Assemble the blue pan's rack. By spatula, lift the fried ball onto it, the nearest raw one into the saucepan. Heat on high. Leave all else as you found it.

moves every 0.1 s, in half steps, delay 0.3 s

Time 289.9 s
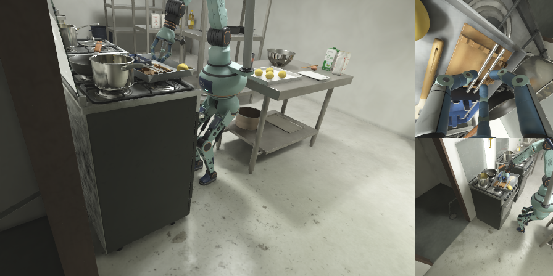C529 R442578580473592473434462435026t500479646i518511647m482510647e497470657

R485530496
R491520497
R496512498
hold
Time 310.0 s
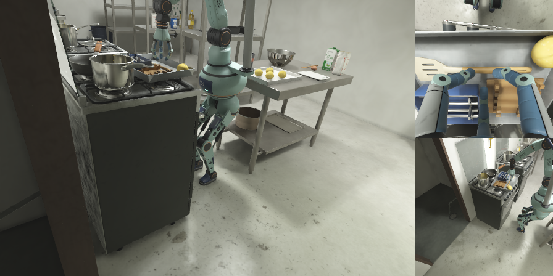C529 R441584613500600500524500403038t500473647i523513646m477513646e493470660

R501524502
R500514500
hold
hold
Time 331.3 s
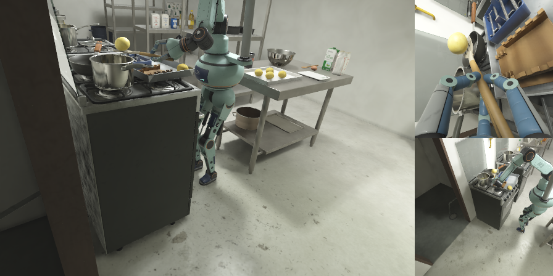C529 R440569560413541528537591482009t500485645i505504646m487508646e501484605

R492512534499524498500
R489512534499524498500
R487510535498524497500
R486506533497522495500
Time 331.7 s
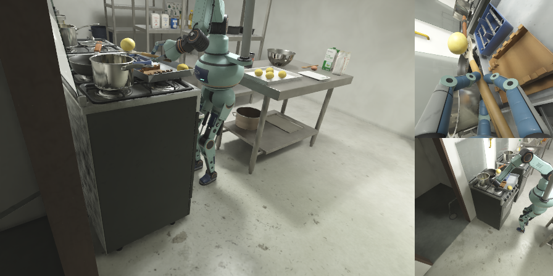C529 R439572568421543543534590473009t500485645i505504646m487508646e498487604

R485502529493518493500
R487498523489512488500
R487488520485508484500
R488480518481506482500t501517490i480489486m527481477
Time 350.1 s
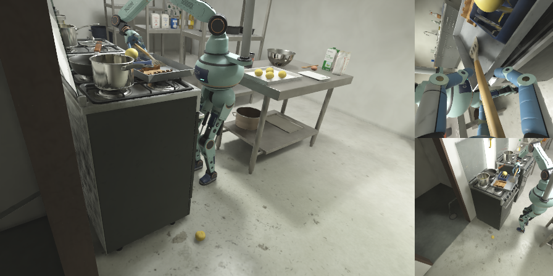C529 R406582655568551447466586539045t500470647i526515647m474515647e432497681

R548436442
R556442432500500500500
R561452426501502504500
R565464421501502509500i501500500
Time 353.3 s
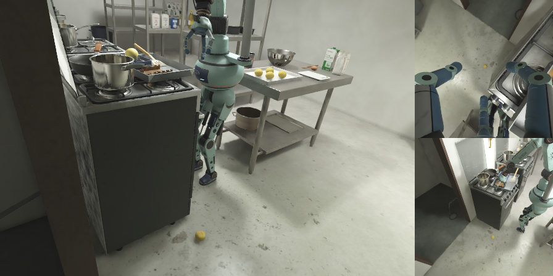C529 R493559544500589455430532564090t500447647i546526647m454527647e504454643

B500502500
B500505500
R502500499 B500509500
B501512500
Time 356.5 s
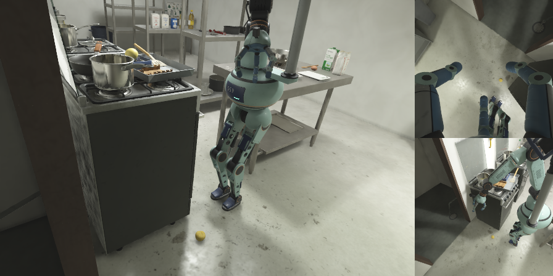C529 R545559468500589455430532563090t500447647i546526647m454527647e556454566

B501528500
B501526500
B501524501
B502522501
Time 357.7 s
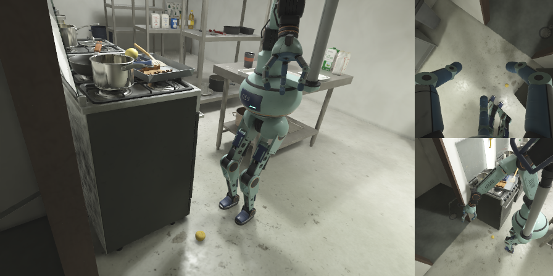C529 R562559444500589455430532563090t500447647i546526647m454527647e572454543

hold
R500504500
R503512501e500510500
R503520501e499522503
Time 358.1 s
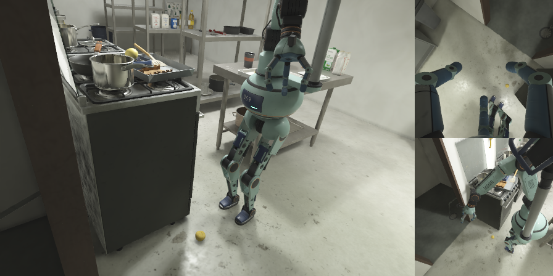C529 R562558443500589454430533563090t500447647i546526647m454527647e573454542

R502528503502500499500e498534504
R502532503e497542507
R500538500e497548507
R499546498e498550504
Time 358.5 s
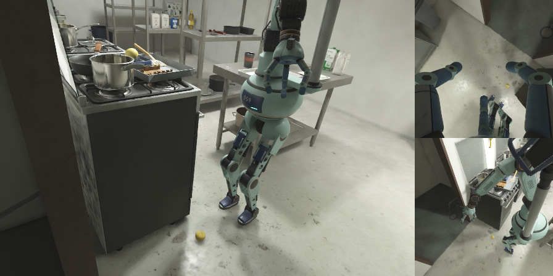C529 R563562443501589455430533563090t500447647i546526647m454527647e572458542

R499550498e498550501
R499544498e499546503
R497540499e499544506
R497538499e499544506
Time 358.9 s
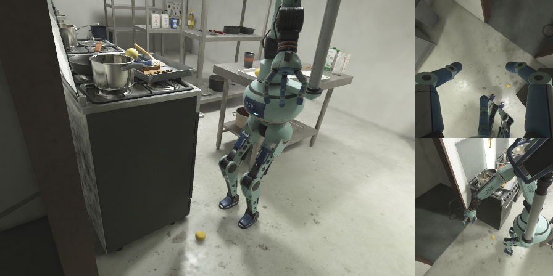C529 R563572443501589455430532563090t500447647i546526647m454527647e572469543

R500538500e499544503
R502540499e499542503
R499542498e498542501
R499542498e498542501
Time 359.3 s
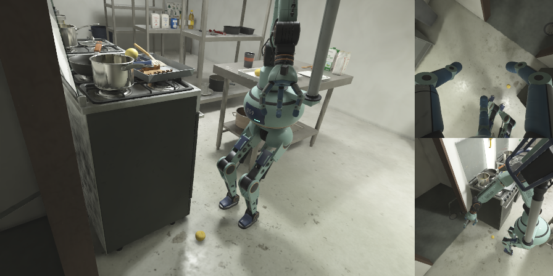C529 R563581443501589455430532563090t500447647i546526647m454527647e572478543

R500542500498500501500e498540501
R500542500e498540501
R499542498e497540499
R499540498e496540498
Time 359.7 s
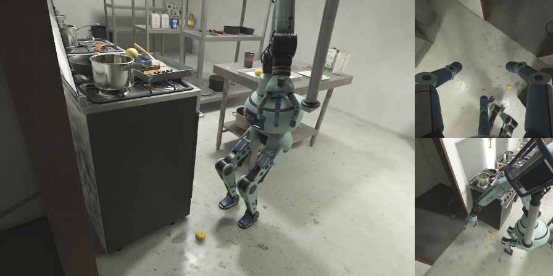C529 R563590443501589455430532563090t500447647i546526647m454527647e571488543

R500540500e496540501
R498542501e496542501
R498546501e494544499
R499542498e494544499
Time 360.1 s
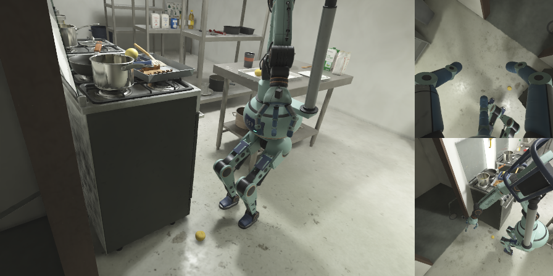C529 R562599443500589455430533563090t500447647i546526647m454527647e571496543

R499542498e493544500
R500542500e493544500
R500542500e493544500
R500542500e493544500
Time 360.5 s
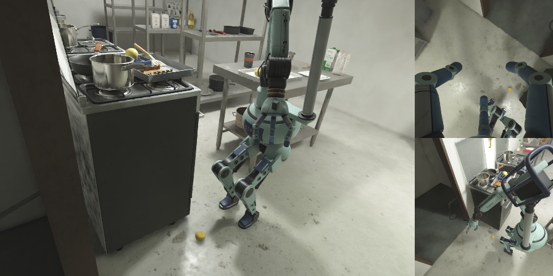C529 R562608443500589454430533563090t500447647i546526647m454527647e569506543

R500542500e491542501
R500542500e491544501
R500538500e491542501
R500540500e491542501
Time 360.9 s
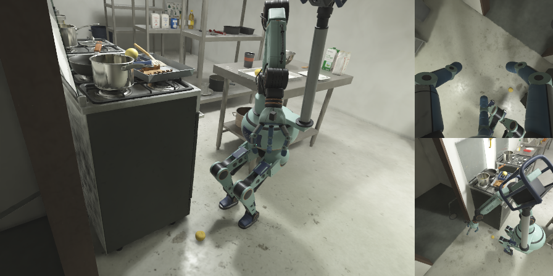C529 R562617443500589455430532563090t500447647i546526647m454527647e568515544

R500538500e491540501
R501534502e492538503
R501528502e493534504
R502520499e497524502
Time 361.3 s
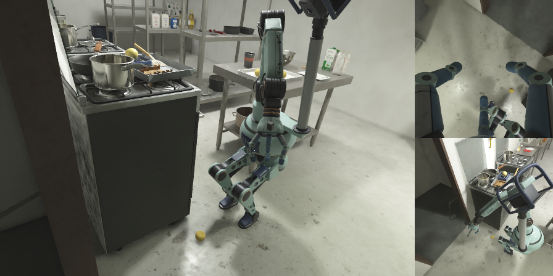C529 R562626443500589455430532563090t500447647i546526647m454527647e566524544

R502512499e497512499
hold
hold
R494508506
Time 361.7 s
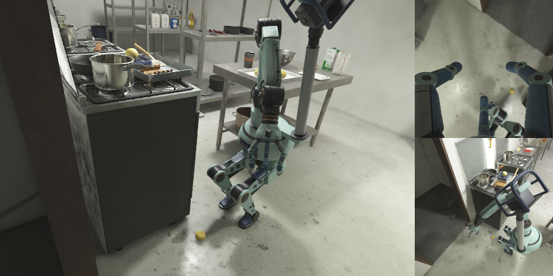C529 R562631443500589454430532563090t500447647i546526647m454527647e565529545

R487518513503502501500
R476530525507504500500
R465542538509506499500
R454554547510508501500
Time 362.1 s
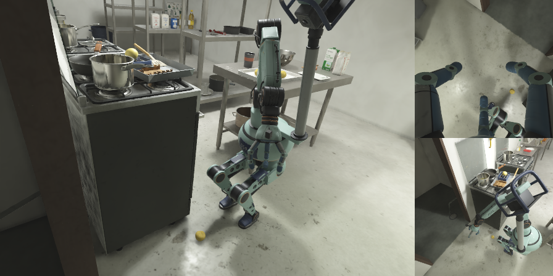C529 R562633444500589455430532563090t500447647i546526647m454527647e565529545

R448564556513508501500
R443568559513508501500
R442568560512510499500
R442568560513512498500
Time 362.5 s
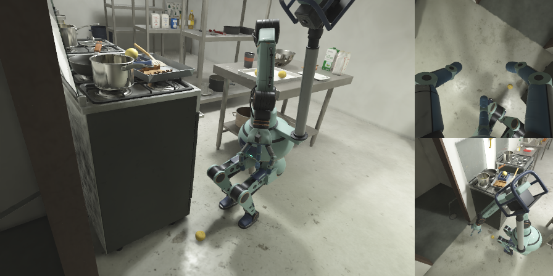C529 R554642453498592461433528569090t500447647i546526647m454527647e562530544

R443568562514512500500
R444568561513512501500
R443568562512514499500
R442568560513514498500
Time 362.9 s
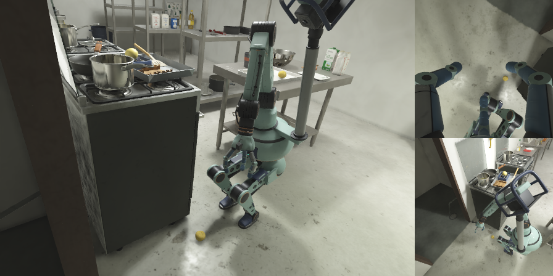C529 R541657466497595470439522576090t500447647i546526647m454527647e557533541

R442570560513512498500
R446572560512512499500
R449574560512512499500
R454580557512512497500
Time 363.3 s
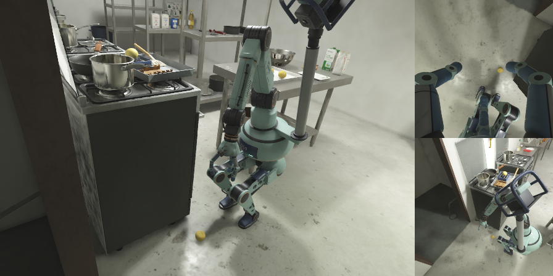C529 R529672480496598479446515583090t500447647i546526647m454527647e550539536

R459584554512510497500
R465590549512508497500
R472594548513506494500
R472592545511506495500
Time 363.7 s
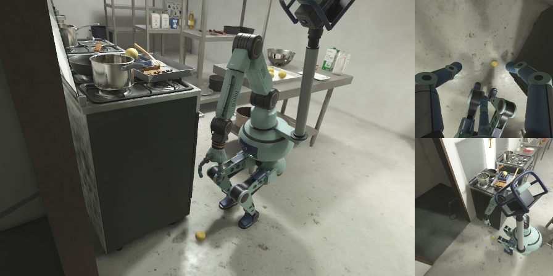C529 R519689493497599488454510588090t500447647i546526647m454527647e539549530

R475592545509506496500
R478598546508504494500
R479598545508504494500
R483598540508504497500
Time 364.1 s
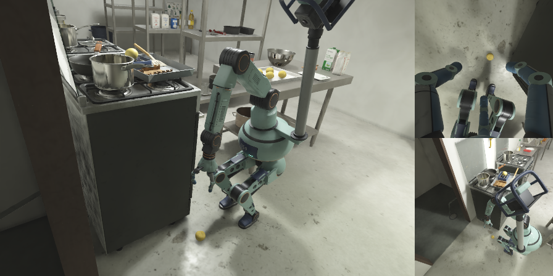C529 R513709503501600496459504591090t500447647i546526647m454527647e527565524

R488602537507504496500
R494602530505502497500
R500602526505500497500
R505604523505498497500
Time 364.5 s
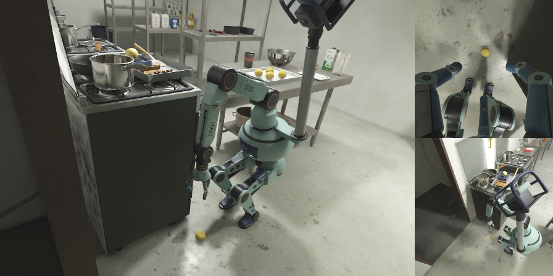C529 R510730512505600503462500592090t500447647i546526647m454527647e517585522

R509606521502498496500
R512606518501498497500
R511604517502498499500
R510598515
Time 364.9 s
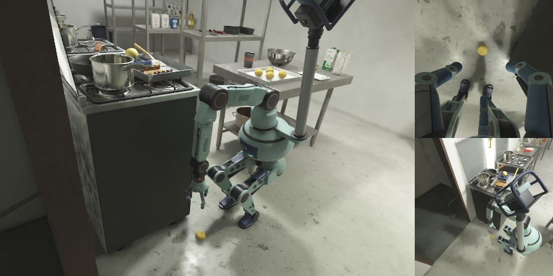C529 R510753518509599507462497592090t500447647i546526647m454527647e512607520

R509592513
R511588512
R508580509
R506572506
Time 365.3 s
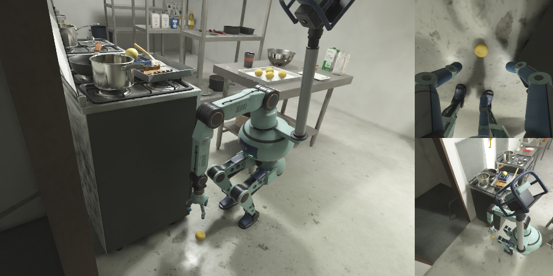C529 R512775521511599508461497592090t500447647i546526647m454527647e512629521

R506566506498500504500
R505554504
R502542503
R501528502497500502500
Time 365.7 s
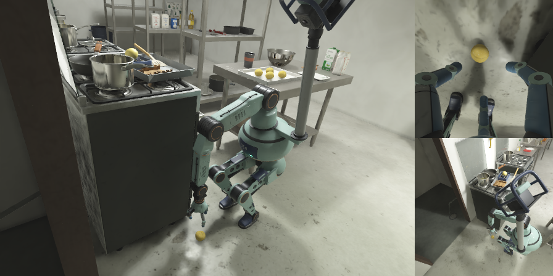C529 R514792523510599508461497592090t500447647i546526647m454527647e515645524

R501516502
R501506502
R500502500
hold
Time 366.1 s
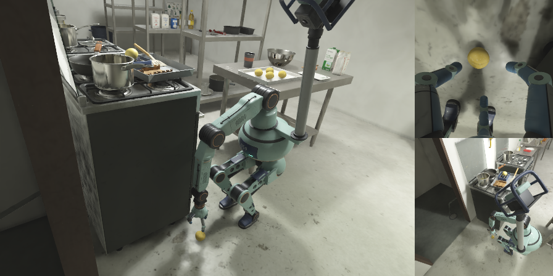C529 R515800524509599506461498592090t500447647i546526647m454527647e517652526

hold
hold
hold
hold
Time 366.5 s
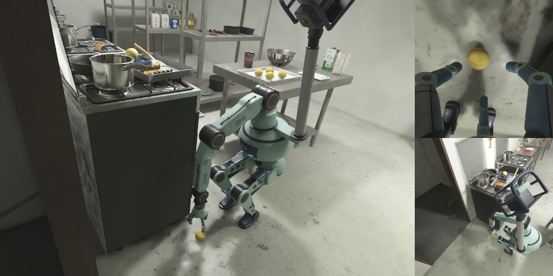C529 R515801524508599506461498592090t500447647i546526647m454527647e517652526

R502506499
R504514495500498500500
R509526492499496503500
R512538489498496504500
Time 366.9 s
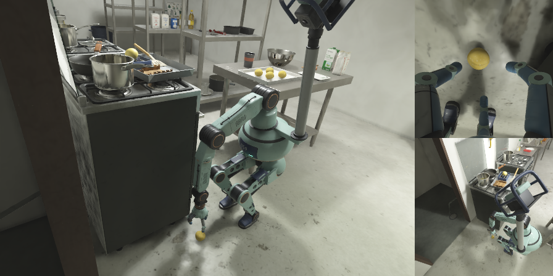C529 R515801524508599506461498592090t500447647i546526647m454527647e518653526

R511542488497496502500
R511542491495496503500
R510540493496498505500
R505536497496500505500
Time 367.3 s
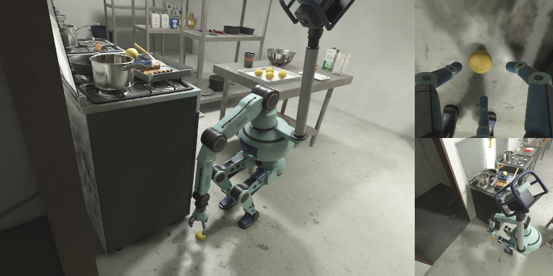C529 R517807522507600505458498591090t500447647i546526647m454527647e522660527

R502536499
R500534500496500505500
R500532500496500505500
R503528501496500505500
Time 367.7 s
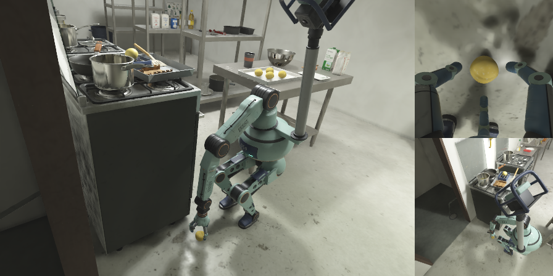C529 R518816520504600503457499590090t500447647i546526647m454527647e527669529

R501522502
R500514500
R500506500498500501500
hold
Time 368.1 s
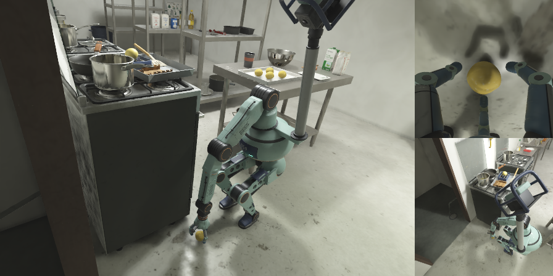C529 R518823521501600501457500591090t500447647i546526647m454527647e531676532

hold
Rt500506500i495497500m505497500
Rt500512500i490494500m510494500
Rt500512500i490494500m510494500
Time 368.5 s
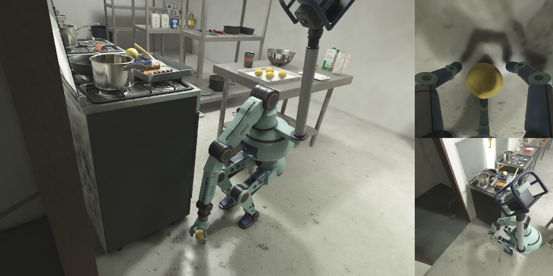C529 R518824521501600500458500591090t500447647i546526647m454527647e531676533

Rt500512500i490494500m510494500
Rt500501500i496498500m504498500
Rt500504499i494497499m506497499
Rt500509498i490494497m510494497
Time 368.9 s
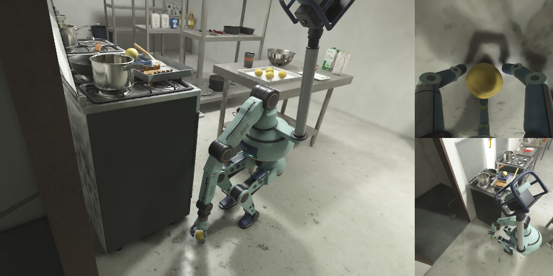C529 R518824520501600500457500591068t500459647i537521647m463521647e531676533

Rt500511498i488493497m512493497
Rt500509498i489494497
Rt500508498i491495498m508495498
Rt500508498i491495498m508495498
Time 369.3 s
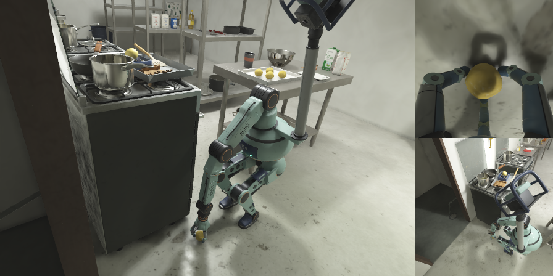C529 R518824520501600500457500591051t500466646i529517646m471517645e531676533

Rt500506499i493496498m506496498
Rt500504500i496498500m504498500
Rt500501500i499499500m501500500
R500494500t500501500i499499500m500500501
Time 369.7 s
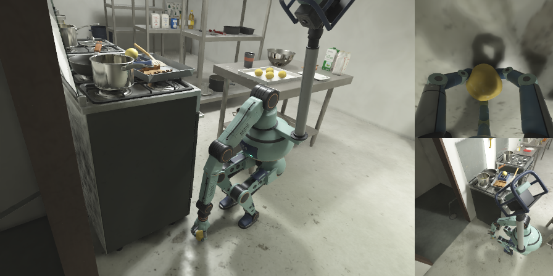C529 R518824520501600500457500591040t500472645i524514645m476514645e531676533

R499488498502500499500t500501500i499499500
R500478500502500496500i499499500m500499500
R500466500504500495500t500501500i500499500m501499500
R497450499506500494500m501500500
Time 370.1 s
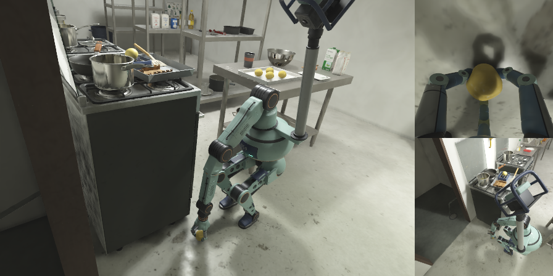C529 R518823520501600500457500590043t500471646i525515646m474515646e531675532

R496436498506500494500i499499500m501500500
R496426498506500494500t500501500
R497418495506500494500i499499500m500499500
R494410494506500494500
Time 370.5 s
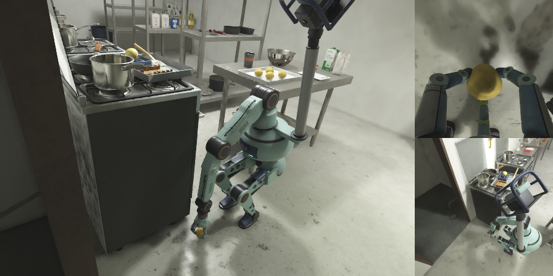C529 R518814520504600503457499591045t500470646i527515647m473516647e524664527

R493402493506500494500
R493398493504498495500
R493392490504498495500
R494392487502498496500
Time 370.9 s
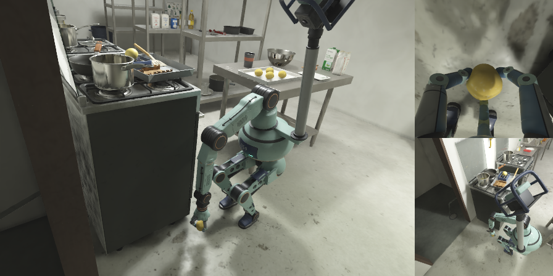C529 R517796520508600506457498590046t500470647i527516647m473516647e517645521

R493390486501498497500
R493388483501496497500
R495392482500496500500
R495390482498496501500
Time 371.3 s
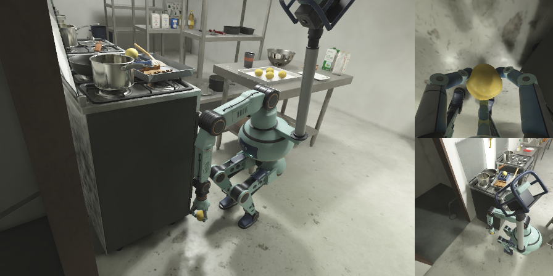C529 R516773517510599507456498590046t500470647i527516647m473516647e514621518

R495390482498494501500
R498392482498494501500
R499388481497496502500
R507390481496496501500
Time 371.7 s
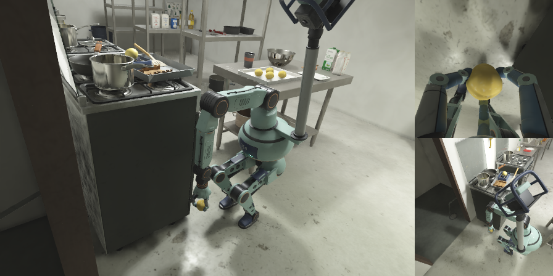C529 R514749514509599506453499588046t500470647i527516647m473516647e516597518

R512390482497494499500
R518392483498494501500
R521394481497496502500
R526394481496496501500
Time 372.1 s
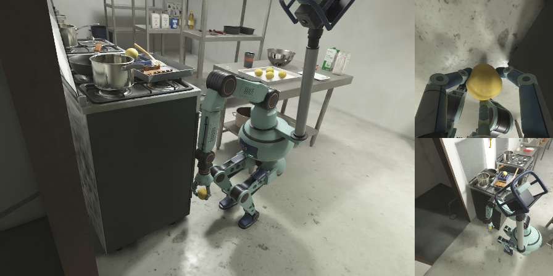C529 R515724510507600503450501586046t500470647i527516647m473516647e523574521

R527394482496494501500
R528392484496494501500
R529392483494494502500
R529392483491494504500
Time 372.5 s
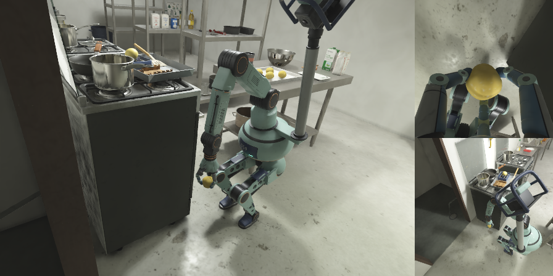C529 R520701506505600500446502584046t500470647i527516647m473516647e534554528

R527394482491494504500
R527394482488494503500
R528394484486494504500
R529392486486494504500
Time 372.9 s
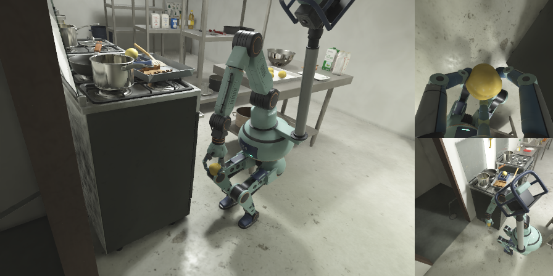C529 R526678502502600495442506581046t500470647i527516647m473516647e549536541

R528398484486494504500
R526408485487494506500
R521424488489496505500
R514446493491496504500
